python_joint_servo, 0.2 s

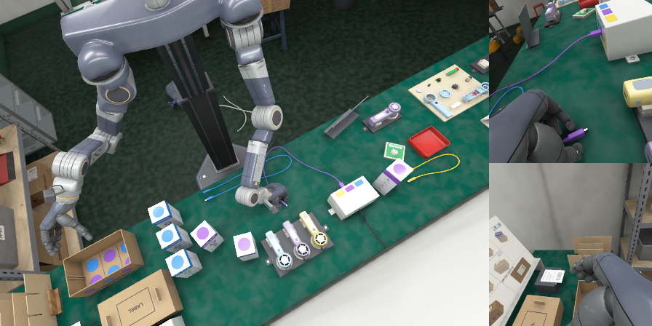R joints 94 38 -61 119 11 -84 90, 427 -519 392, 71 -2 -71, -3 -100 0, 93, tips 15 -7 124, 21 101 125, 3 100 125, -13 101 122, -27 98 106. L joints -8 35 -49 39 -1 -95 164, 477 149 15, 28 12 -95, 41 -91 0, 10, tips 14 -29 124, 15 -65 126, 6 -44 74, -10 -40 66, -21 -39 60. Torso joints 747. Base. Camera 766 -14 1111, -44 7 -90, 39 91 -12
right.servo_j([1.633, 0.667, -1.058, 2.069, 0.193, -1.462, 1.572])
right.gripper.move(0.093)
right.move_thumb(0.015, -0.007, 0.124)
right.move_index(0.021, 0.101, 0.125)
right.move_middle(0.003, 0.100, 0.125)
right.move_ring(-0.013, 0.101, 0.122)
right.move_little(-0.027, 0.098, 0.106)
left.servo_j([-0.141, 0.603, -0.847, 0.685, -0.024, -1.655, 2.869])
left.gripper.move(0.010)
left.move_thumb(0.014, -0.029, 0.124)
left.move_index(0.015, -0.065, 0.126)
left.move_middle(0.006, -0.044, 0.074)
left.move_ring(-0.010, -0.040, 0.066)
left.move_little(-0.021, -0.039, 0.060)
torso.move(0.747)
base.move(0.000, 0.000, 0.000)

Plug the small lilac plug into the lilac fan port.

right.servo_j([1.631, 0.669, -1.057, 2.068, 0.193, -1.464, 1.573])
right.move_middle(0.004, 0.101, 0.125)
right.move_little(-0.028, 0.101, 0.104)
left.servo_j([-0.157, 0.613, -0.842, 0.655, -0.014, -1.651, 2.876])
left.gripper.move(0.004)
left.move_thumb(0.015, -0.033, 0.124)
left.move_index(0.016, -0.059, 0.125)
left.move_little(-0.021, -0.039, 0.059)
